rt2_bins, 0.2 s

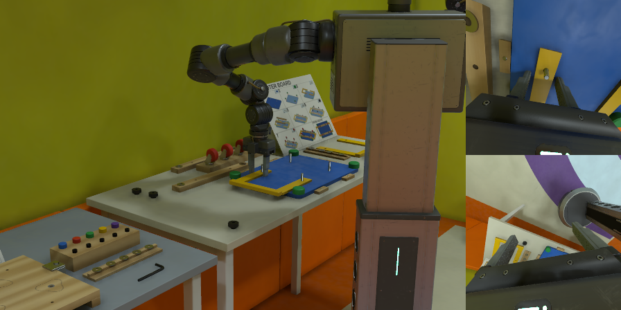R 461 -259 342, 0 0 -100, -100 -5 0, 110. L 369 398 29, 0 0 -100, -57 -82 0, 49. Base. Camera -1859 338 727, 96 7 -28, 7 -100 0

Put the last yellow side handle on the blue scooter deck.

0 128 128 128 128 128 128 0 128 128 139 128 128 128 140 128 128 128
